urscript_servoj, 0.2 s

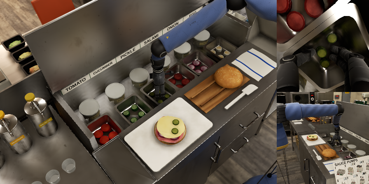R joints 91 11 -125 67 -58 14 25, 908 -58 30, -2 0 -100, -58 82 1, 46, tips 0 -35 176, 15 33 178, -15 33 178. Torso joints 787. Base. Camera 341 898 1369, 39 -51 -77, -84 -53 -7
servoj([1.5891, 0.1916, -2.1801, 1.1712, -1.0122, 0.2494, 0.4278])
rq_move(178)
set_thumb([0.000, -0.035, 0.176])
set_index([0.015, 0.033, 0.178])
set_middle([-0.015, 0.033, 0.178])
set_torso([0.787])
set_base([0.000, 0.000, 0.0000])

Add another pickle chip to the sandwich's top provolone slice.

servoj([1.5879, 0.1922, -2.1798, 1.1696, -1.0098, 0.2491, 0.4260])
rq_move(186)
set_thumb([0.000, -0.033, 0.176])
set_index([0.015, 0.032, 0.178])
set_middle([-0.015, 0.032, 0.178])
set_base([0.000, 0.000, -0.0004])
